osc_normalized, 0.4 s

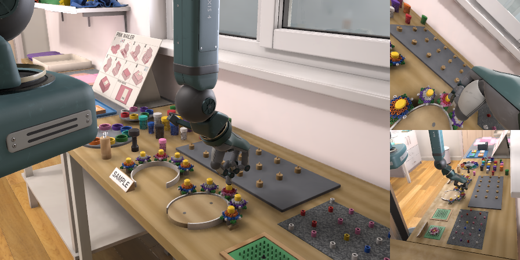R 497 -88 801, 2 5 -100, 95 -31 0, 0, tips 22 44 81, 18 45 124, 6 44 75. Camera -199 -489 1207, 77 55 -34, 58 -82 -1

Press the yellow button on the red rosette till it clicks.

[0.002, 0.001, 0.025, 0.000, 0.000, 0.000, 1.00, 0.000, 0.000, 0.000, -0.001, 0.015, 0.003, 0.000, 0.000, 0.000]
